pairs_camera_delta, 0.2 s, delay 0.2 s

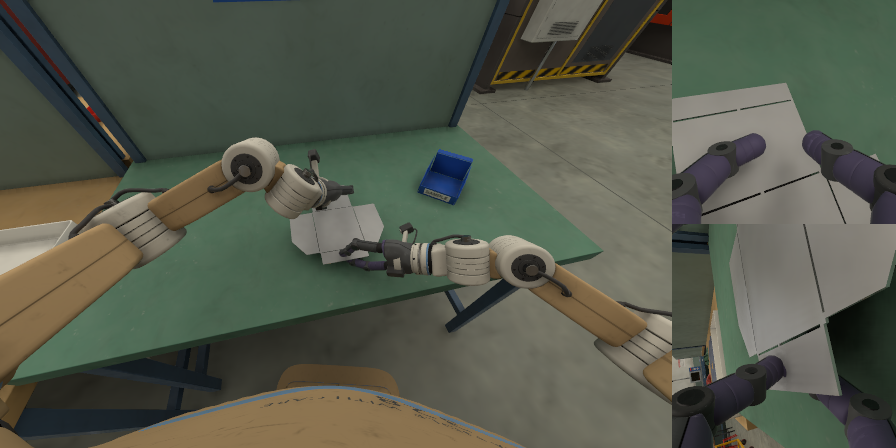R 24 71 507, -85 3 52, 40 69 61, 0, tips 0 -7 145, 0 6 146. L -1 -80 585, 30 -12 95, 94 -12 -31, 24, tips 0 20 146, 0 -20 146. Base. Head 3 50. Camera 477, 0 -64 -77

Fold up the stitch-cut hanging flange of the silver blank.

R: position x=+10 y=+37 z=-30 rotation rx=+0.0 ry=-0.7 rz=-0.7 thumb thumb_x=+0 thumb_y=+15 thumb_z=-7 index index_x=+0 index_y=-21 index_z=-12 | L: position x=+0 y=+6 z=+9 grip=+1 thumb thumb_x=+0 thumb_y=+0 thumb_z=-1 | base forward=+0 left=+0 turn_left=+0.0
